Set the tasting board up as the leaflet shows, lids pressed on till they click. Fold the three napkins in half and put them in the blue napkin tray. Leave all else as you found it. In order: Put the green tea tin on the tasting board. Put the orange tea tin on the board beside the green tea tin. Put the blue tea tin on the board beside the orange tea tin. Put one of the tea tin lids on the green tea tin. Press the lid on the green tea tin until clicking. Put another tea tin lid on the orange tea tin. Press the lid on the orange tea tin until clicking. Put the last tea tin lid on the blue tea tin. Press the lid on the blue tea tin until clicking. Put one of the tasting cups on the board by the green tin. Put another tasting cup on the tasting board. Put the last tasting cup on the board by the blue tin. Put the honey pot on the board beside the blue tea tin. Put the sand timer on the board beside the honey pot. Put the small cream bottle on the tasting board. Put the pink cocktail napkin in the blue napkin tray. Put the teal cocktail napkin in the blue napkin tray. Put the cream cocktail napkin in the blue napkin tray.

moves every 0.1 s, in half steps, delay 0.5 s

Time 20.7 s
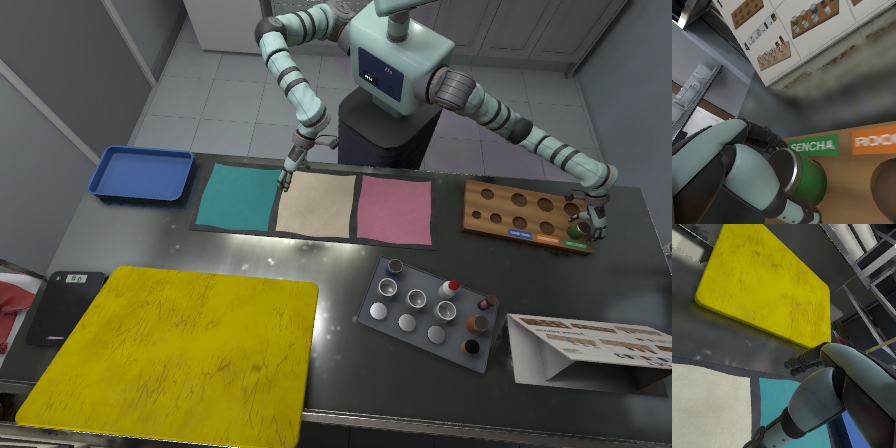C564 R479716392500600500431500428081t513490603i518589604m503590605e462661476 L708752363500600500451500587067t513501605i518421606m503421605e666727447

L466438487500502500500
L445456475500504500500
L426476467500504500500e497498479
L415486462500506500500
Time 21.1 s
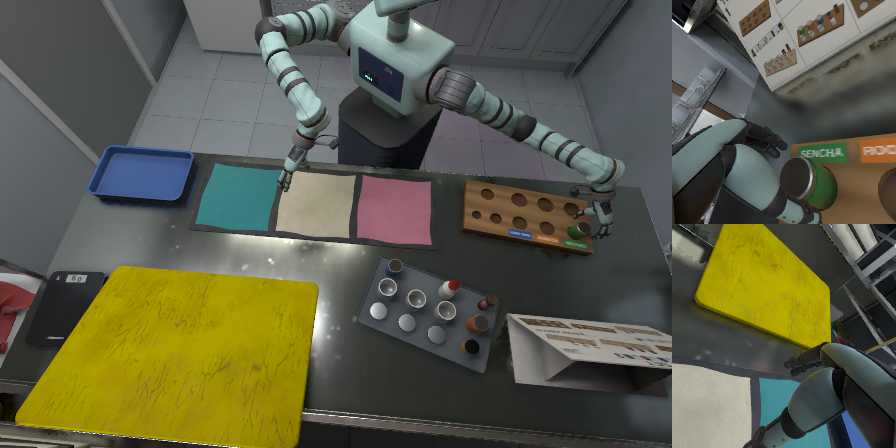C564 R479716392500600500431500428081t513490603i518589604m503590605e462661476 L708741363500600500451500587067t513501605i518421606m503421605e668722447

L411490460499506502500
L411492460499506502500
L411490460500506500500
L411490460499506502500
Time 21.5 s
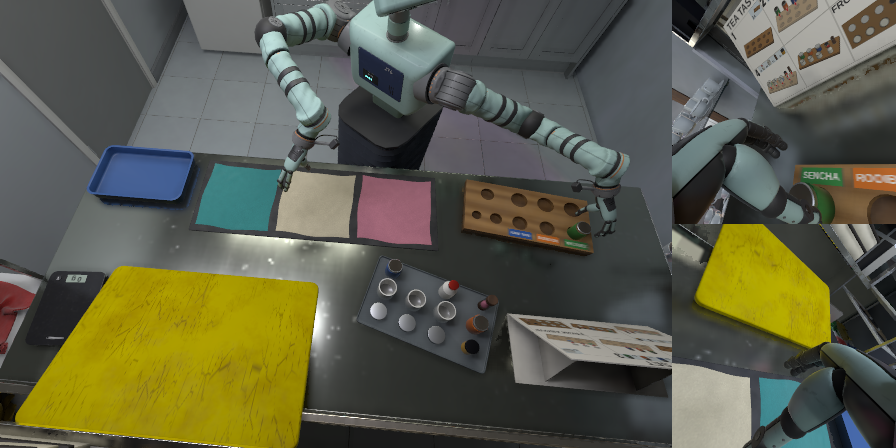C564 R479716392500600500431500428081t513490603i518589604m503590605e462661476 L696732358500600500453500588067t513501605i518421606m503421605e670718444

L410490462499506502500
L410490462500506500500e487490451
L411490460499506502500
L411490460499506502500
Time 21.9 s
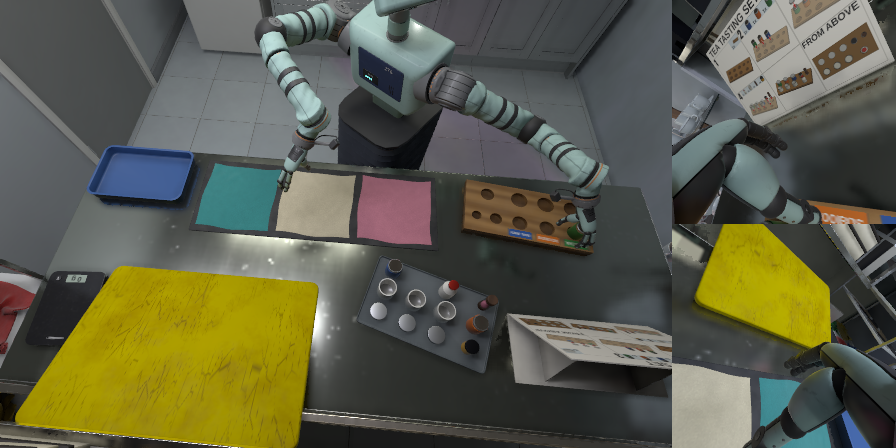C564 R479716392500600500431500428081t513490603i518589604m503590605e462661476 L677731348501600500457500590067t513501605i518421606m503421605e669716437

L411490460499506502500
L411490460499506502500
L412490458499506502500
L419492453500506500500
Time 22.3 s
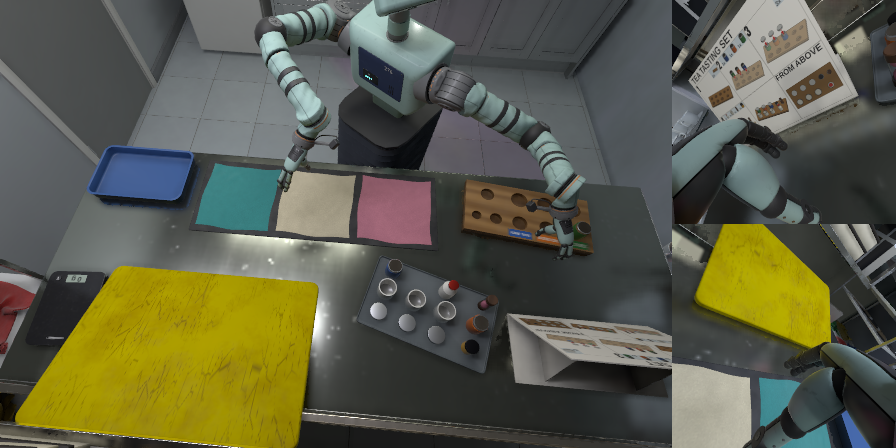C564 R479716392500600500431500428081t513490603i518589604m503590605e462661476 L657730338500600500461500592067t513501605i518421606m503421605e667713427

L427494444
L436496433499502502500
L445498424e443470431
L451498419497502501500e435480432
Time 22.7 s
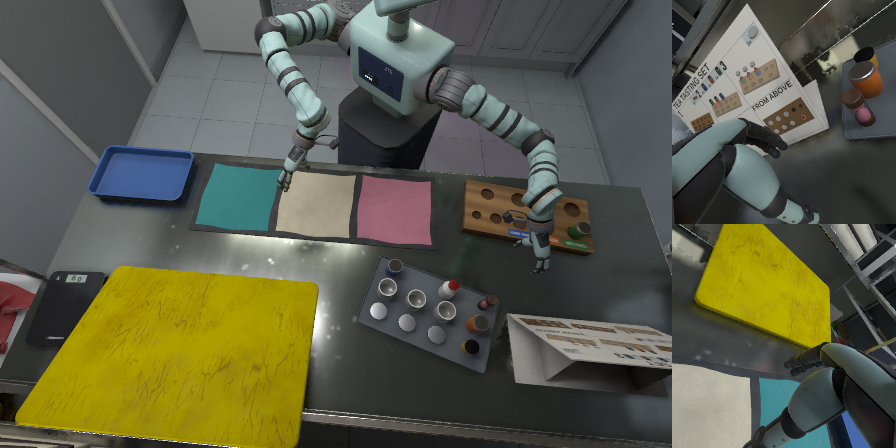C564 R479716392500600500431500428081t513490603i518589604m503590605e462661476 L637729329500600500465500594067t513501605i518421606m503421605e662707414

L456496415e425492433
L457496416e414512435
L455498419
L462510441
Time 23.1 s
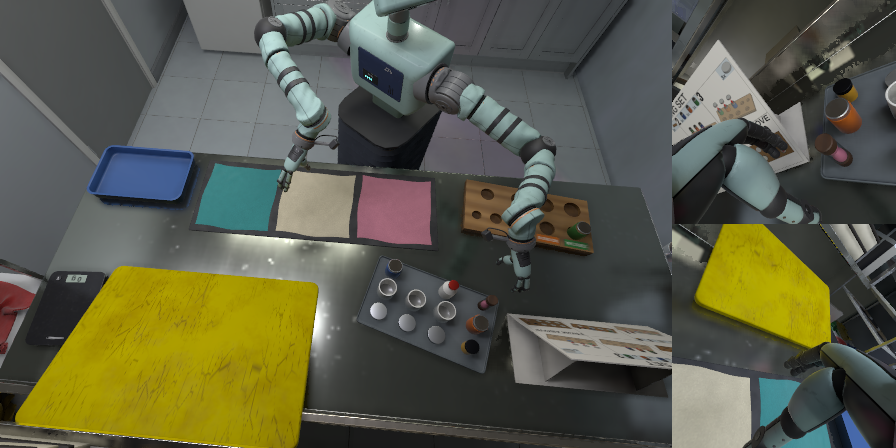C564 R479716392500600500431500428081t513490603i518589604m503590605e462661476 L623729314500600501466499594067t513501605i518421606m503421605e652698399

L475520466
L489524488
L497524501
L501516503
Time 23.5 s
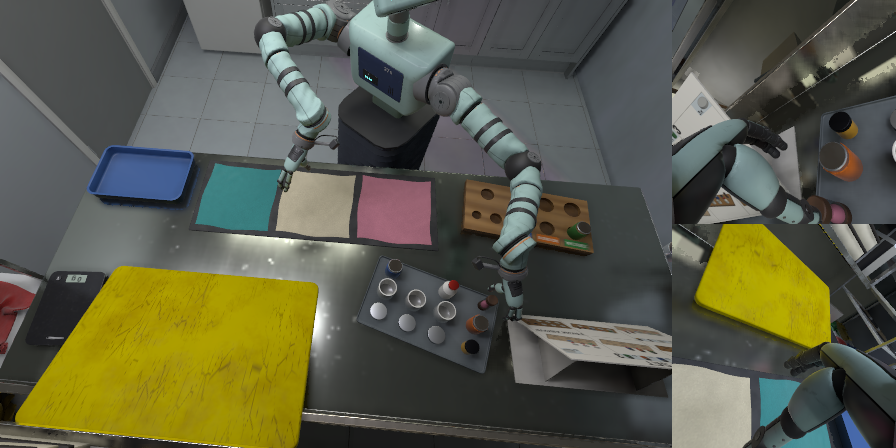C564 R479716392500600500431500428081t513490603i518589604m503590605e462661476 L613729295500600501466499594067t513501605i518421606m503421605e634699385

hold
hold
hold
hold
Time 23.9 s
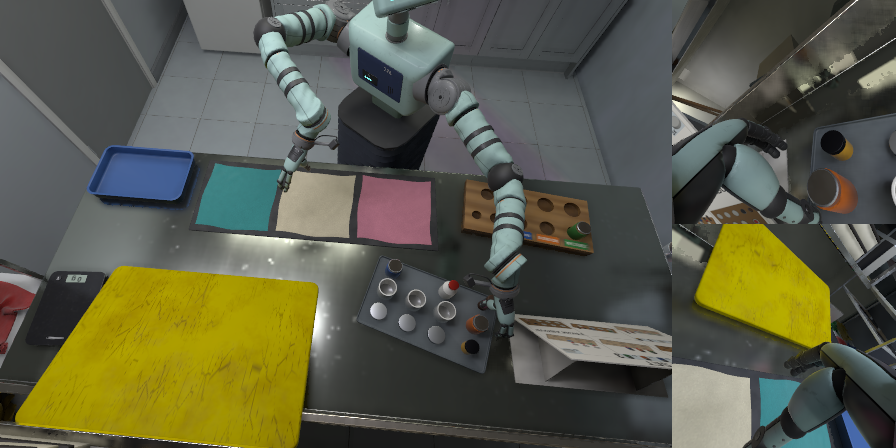C564 R479716392500600500431500428081t513490603i518589604m503590605e462660476 L610735290500600500467500594067t513501605i518421606m503421605e627702382

L501500506
L501508506
L499516504
L499520504
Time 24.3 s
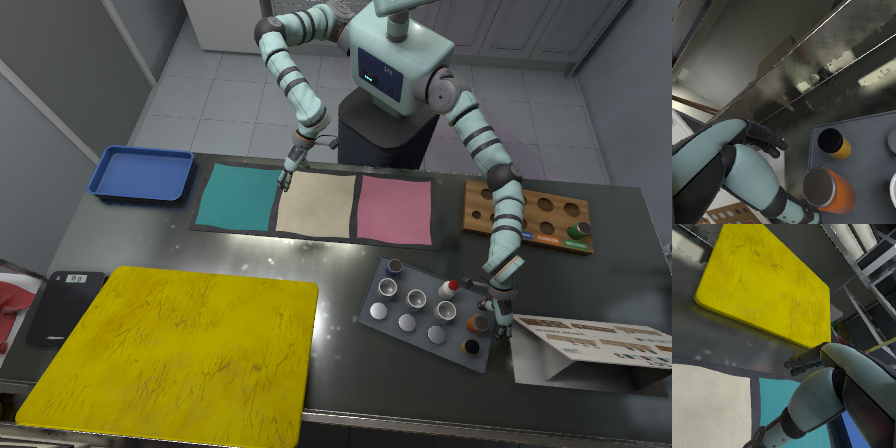C564 R478716392500600500431500428081t513490603i518589604m503590605e462660476 L610736289500600500467500594067t513501605i518421606m503421605e627702382

L498526506
L498532506
L498534506
L499532504
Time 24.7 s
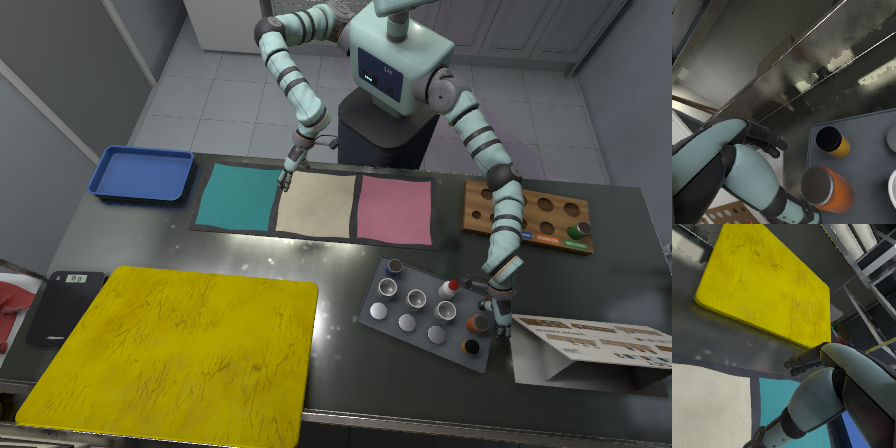C564 R479716392500600500431500428081t513490603i518589604m503590605e462660476 L610738290500600500467500594067t513501605i518421606m503421605e627704382

L499528504
L501522506
L499514504
L499508504
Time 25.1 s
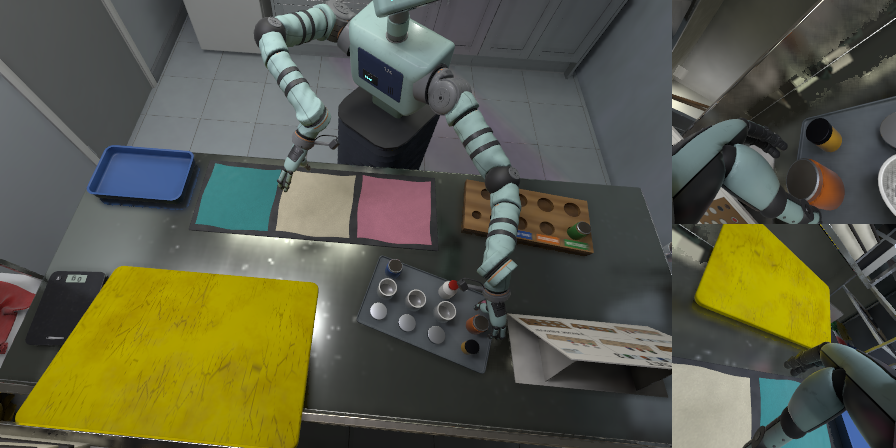C564 R479716392500600500431500428081t513490603i518589604m503590605e462660476 L610746290500600500467500594067t513501605i518421606m503421605e627707383

hold
hold
hold
L499496504
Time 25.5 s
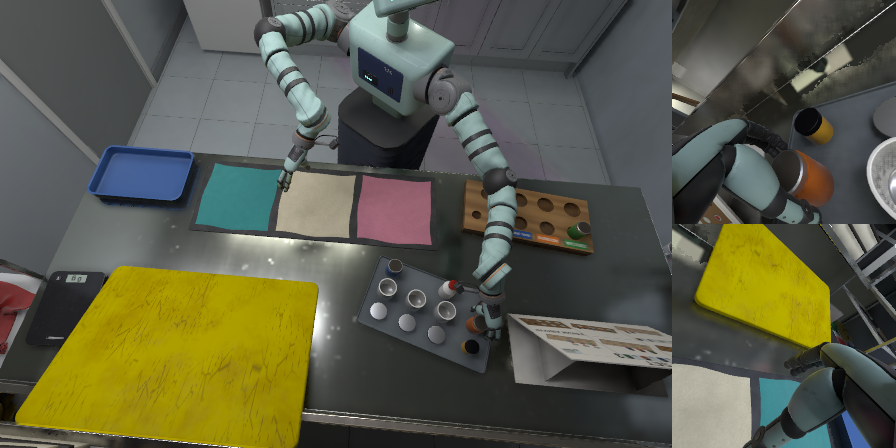C564 R479716392500600500431500428081t513490603i518589604m503590605e462660476 L610752290500600500467500594067t513501605i518421606m503421605e627709383

hold
L498496506
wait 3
Lt500496500i500504500m500505500
hold
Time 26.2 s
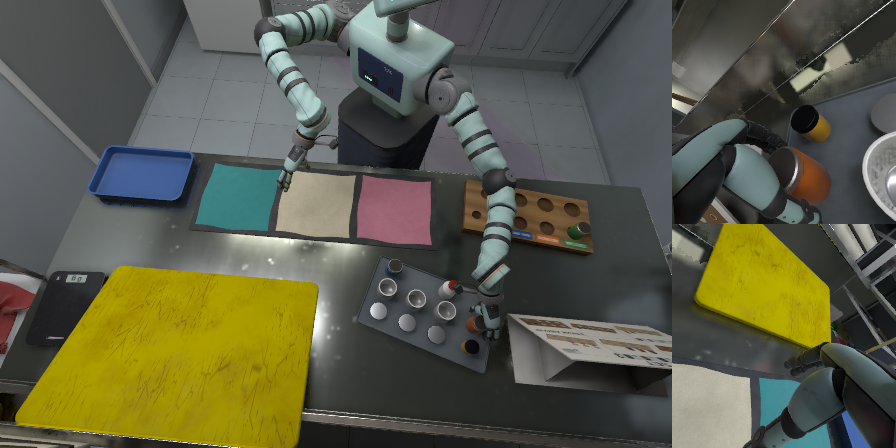C564 R479716392500600500431500428081t513490603i518589604m503590605e462660476 L609753290500600500467500594067t513501605i518421606m503421605e627710384

Li500504500m500505500
Lt500497500i500504500m500505500
Lt500497500i500504500m500505500
Lt500497500i500504500m500505500
Lt500497500i500504500m500505500
Lt500497500i500504500m500505500
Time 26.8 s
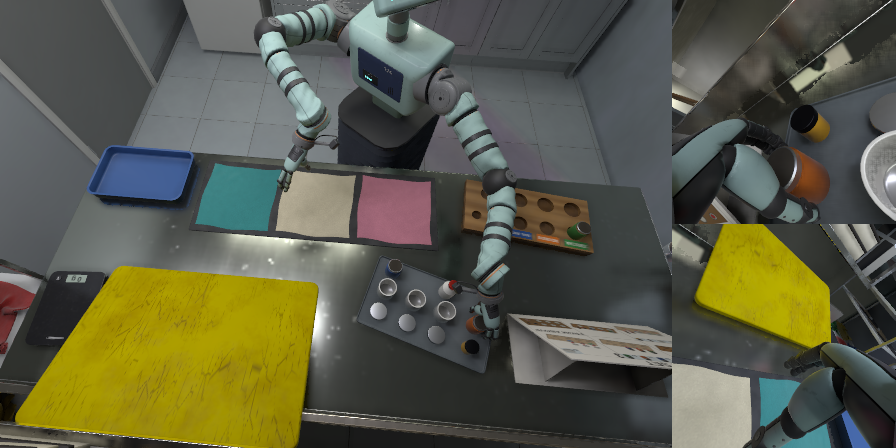C564 R479716392500600500431500428081t513490603i518589604m503590605e462660476 L609752290500600500467500594060t513497605i518425606m503426605e627710384

Lt500497500i500504500m500505500
Lt500496500i500505500m500506500
Li500505500m500506500
Lt500501500i500505500m500500499
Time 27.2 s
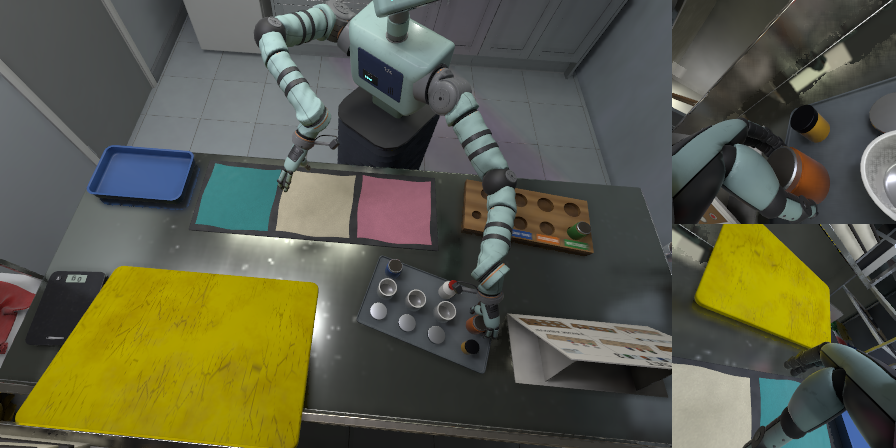C564 R479716392500600500431500428081t513490603i518589604m503590605e462660476 L609752290500600500467500594051t513494605i517430606m503431606e627710384

Li500501500m500502499
Lt500492499i500504499m500504499
Lt501483498i500509498m500506499
Lt501477496i500512497m501507498
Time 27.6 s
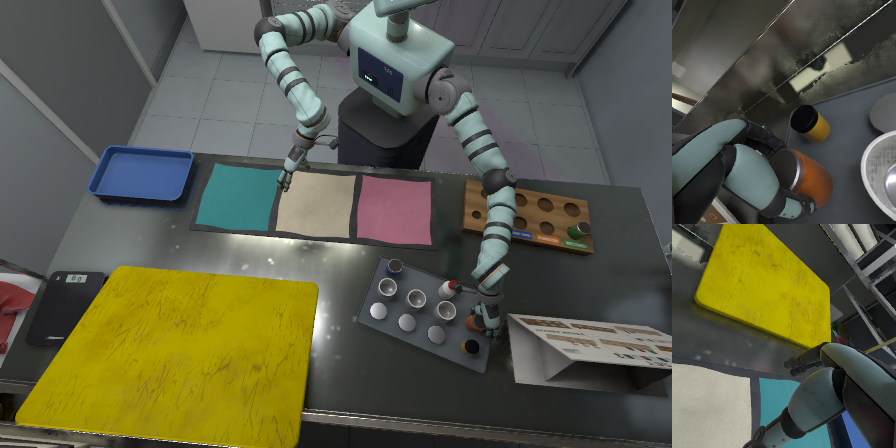C564 R479716392500600500431500428081t513490603i518589604m503590605e462660476 L609752290500600500467500594044t513492605i517435606m503436606e627710384

Lt501479497m501508498
Lt501478496i499514497m501510497
Lt500485498i499510498m500508498
hold
hold
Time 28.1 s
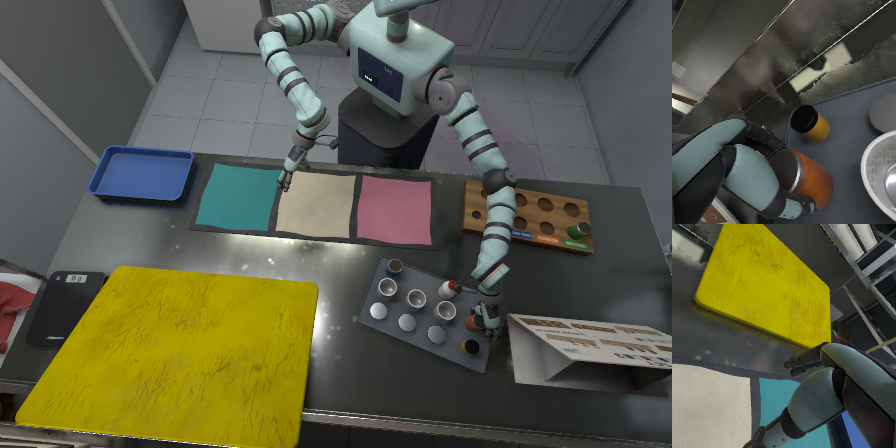C564 R479716392500600500431500428081t513490603i518589604m503590605e462660476 L609753290500600500467500594042t513491604i518437605m503437605e627710384

L501482503
L501466503
L499448504
L499432504
L499420504t501482498
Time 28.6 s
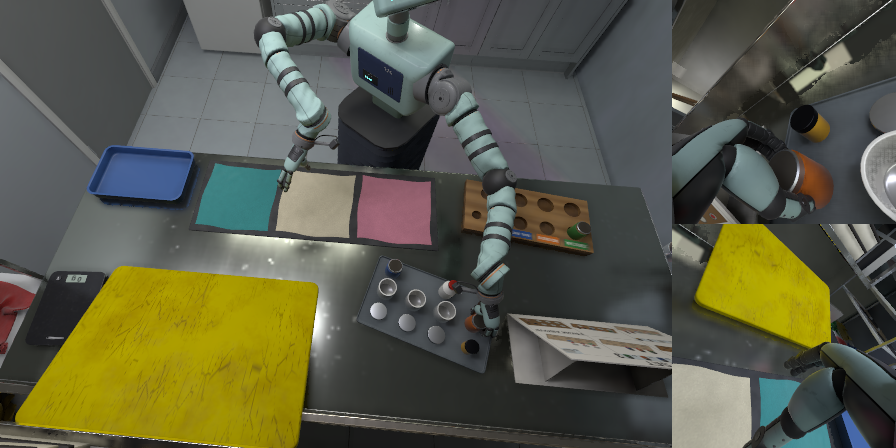C564 R479716392500600500431500428081t513490603i518589604m503590605e462660476 L609753290500600500467500594041t513492604i518437605m503438605e627710384

L503414509t501480497i500511498
L512426525t501478497i500513498m501509498
L522446543t501477497
L532470564
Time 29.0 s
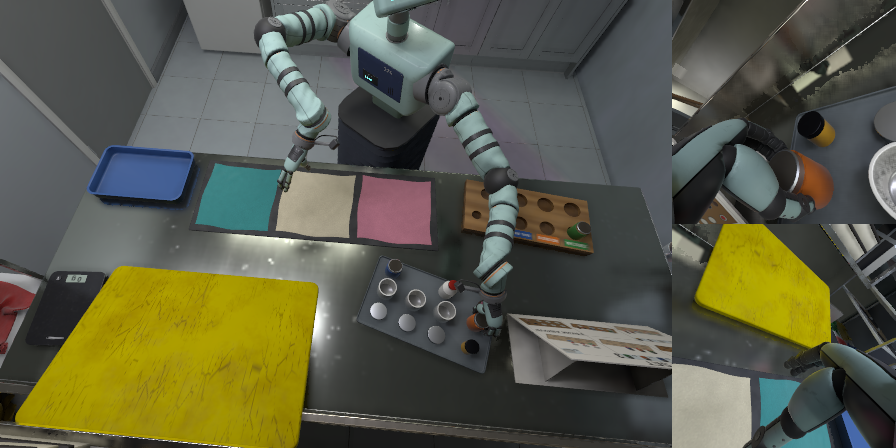C564 R479716392500600500431500428081t513490603i518589604m503590605e462660476 L609745290500600500467500594041t513492604i518437605m503438605e628706383

L539486579i499513497
L540494584
L540496587502500501500
L545498583
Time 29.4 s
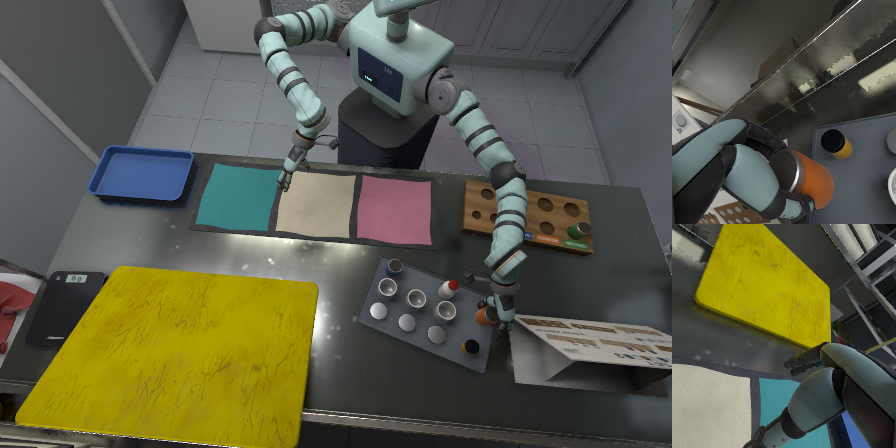C564 R478716392500600500431500428081t513490603i518589604m503590605e462660476 L611729293500600500467501594041t513491604i518437605m503438605e634699385

L551500578
L561500570
L570502564
L574504562
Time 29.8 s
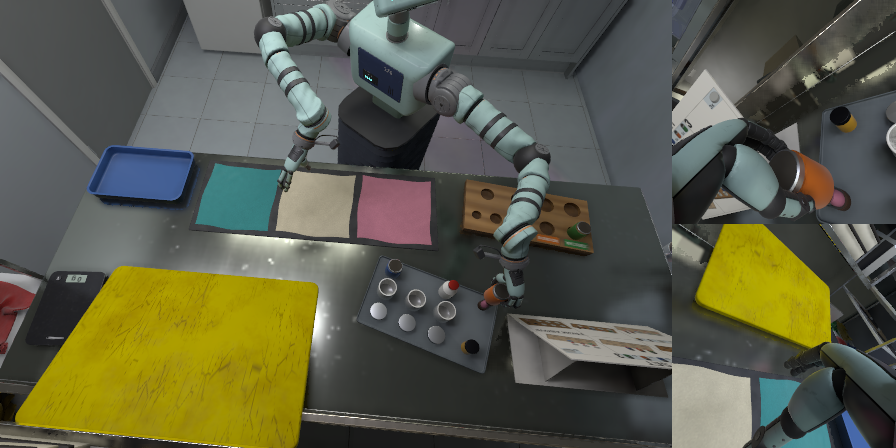C564 R479716392500600500431500428081t513490603i518589604m503590605e462661476 L619727309500600499467501594041t513491605i518437605m504438606e651694398

L574504562
L574504562t502477496
L573504561e520534564
L574504559e515532560
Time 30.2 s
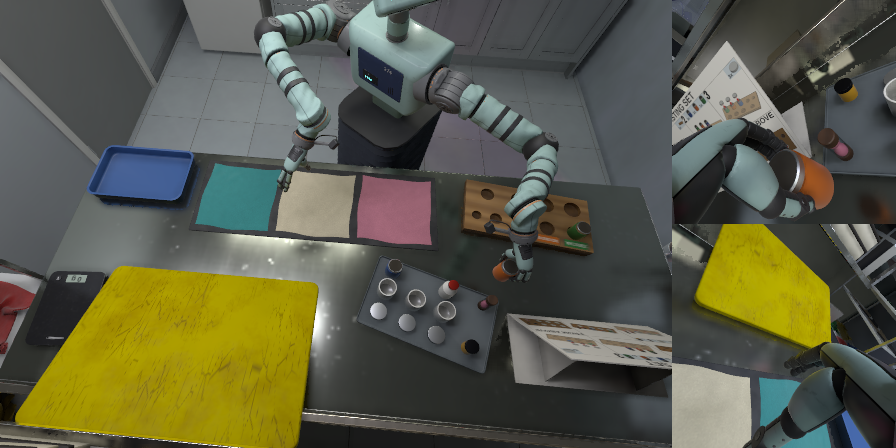C564 R479716392500600500431500428081t513490603i518589604m503590605e462661476 L631727325500600499467501594041t513491605i518437605m504438606e661703412

L575504560e512528561
L574504562
L573504561
L571502559
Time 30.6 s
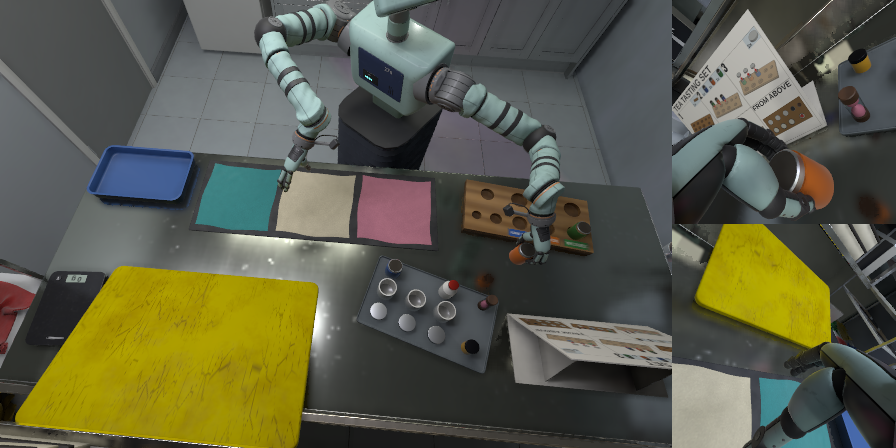C564 R479716392500600500431500428081t513490603i518589604m503590605e462661476 L647729338500600499467500594041t513491605i518437605m504438606e667711427

L569502558
L571504559e497520548
L570506557
L555520547
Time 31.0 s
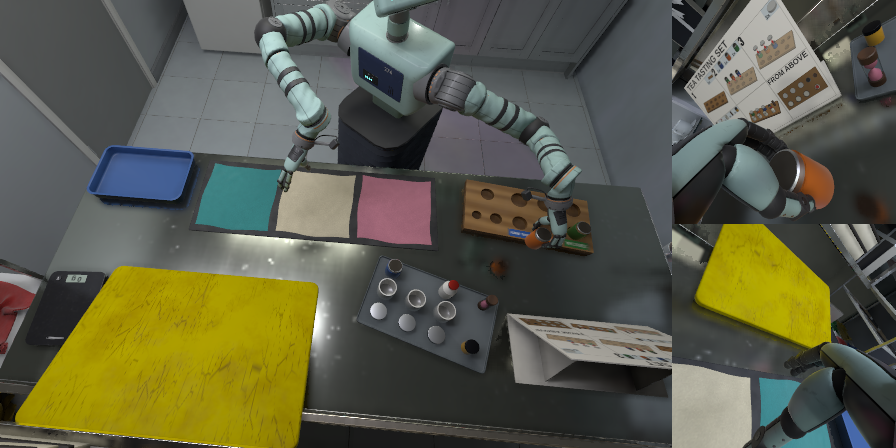C564 R479716392500600500431500428081t513490603i518589604m503590605e462661476 L663730350500600500467500594041t513491605i518437605m504438606e670717441

L540536534
L521546519
L506546509
L501538503t502481498i499511498m500508498e484530499
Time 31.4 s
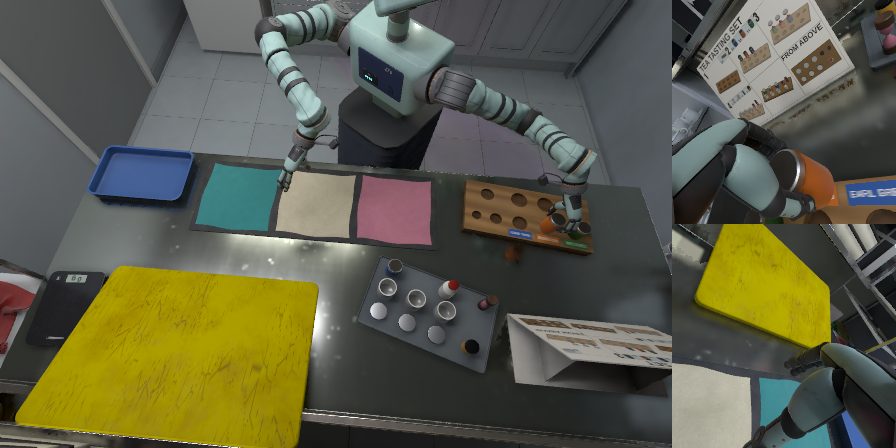C564 R479716392500600500431500428081t513490603i518589604m503590605e462661476 L678731363500600499467500594041t513491605i518437605m504438606e669720453

L499528502t502484498i499509498m500507498e486524496
L499512502e492514497
hold
L499496504
